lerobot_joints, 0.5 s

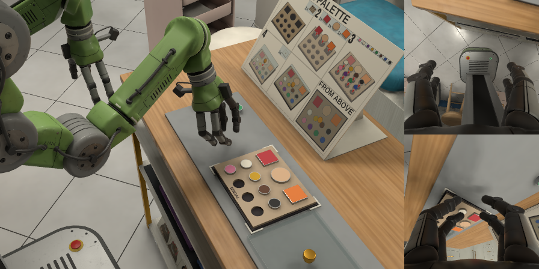R joints -11 -10 44 82 107 139 98, 504 -199 70, 18 -30 -94, 85 52 0, 36, tips 18 -25 147, 18 27 146, -18 23 146, -18 -23 147. L joints -26 -57 82 93 109 161 -135, 305 89 110, 0 0 -100, 0 -100 0, 126, tips 18 74 147, 18 -74 147, -18 -74 147, -18 74 147. Torso joints 658. Base. Camera 44 -822 803, 39 61 -69, 84 -55 -2
{"right_j1.pos": -10.9, "right_j2.pos": -9.8, "right_j3.pos": 44.3, "right_j4.pos": 82.3, "right_j5.pos": 106.7, "right_j6.pos": 139.2, "right_j7.pos": 98.3, "right_grip.pos": 28, "right_thumb_x.pos": 18.4, "right_thumb_y.pos": -25.4, "right_thumb_z.pos": 146.7, "right_index_x.pos": 18.4, "right_index_y.pos": 26.5, "right_index_z.pos": 146.4, "right_middle_x.pos": -18.4, "right_middle_y.pos": 23.3, "right_middle_z.pos": 146.4, "right_ring_x.pos": -18.4, "right_ring_y.pos": -23.3, "right_ring_z.pos": 146.7, "left_j1.pos": -25.8, "left_j2.pos": -57.0, "left_j3.pos": 81.5, "left_j4.pos": 92.7, "left_j5.pos": 108.7, "left_j6.pos": 160.7, "left_j7.pos": -135.4, "left_grip.pos": 100, "left_thumb_x.pos": 18.4, "left_thumb_y.pos": 74.0, "left_thumb_z.pos": 146.6, "left_index_x.pos": 18.4, "left_index_y.pos": -74.1, "left_index_z.pos": 146.5, "left_middle_x.pos": -18.4, "left_middle_y.pos": -74.1, "left_middle_z.pos": 146.5, "left_ring_x.pos": -18.4, "left_ring_y.pos": 74.1, "left_ring_z.pos": 146.5, "t1.pos": 657.7, "forward.pos": 0.0, "left.pos": 0.0, "turn_left.pos": 0.0}

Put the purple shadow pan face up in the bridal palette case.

{"right_j1.pos": -25.4, "right_j2.pos": 7.2, "right_j3.pos": 36.1, "right_j4.pos": 69.5, "right_j5.pos": 104.5, "right_j6.pos": 140.7, "right_j7.pos": 111.8, "right_grip.pos": 27, "right_thumb_x.pos": 18.6, "right_thumb_y.pos": -25.6, "right_thumb_z.pos": 147.2, "right_index_x.pos": 18.4, "right_index_y.pos": 25.1, "right_index_z.pos": 146.5, "right_middle_x.pos": -18.4, "right_middle_y.pos": 24.9, "right_middle_z.pos": 146.6, "right_ring_x.pos": -18.4, "right_ring_y.pos": -25.0, "right_ring_z.pos": 146.8, "left_j1.pos": -25.8, "left_j2.pos": -57.1, "left_j3.pos": 81.5, "left_j4.pos": 92.8, "left_j5.pos": 108.8, "left_j6.pos": 160.7, "left_j7.pos": -135.4, "left_grip.pos": 100, "left_thumb_x.pos": 18.4, "left_thumb_y.pos": 74.0, "left_thumb_z.pos": 146.6, "left_index_x.pos": 18.4, "left_index_y.pos": -74.1, "left_index_z.pos": 146.5, "left_middle_x.pos": -18.4, "left_middle_y.pos": -74.1, "left_middle_z.pos": 146.5, "left_ring_x.pos": -18.4, "left_ring_y.pos": 74.1, "left_ring_z.pos": 146.5, "t1.pos": 657.8, "forward.pos": 0.0, "left.pos": -0.1, "turn_left.pos": 0.0}
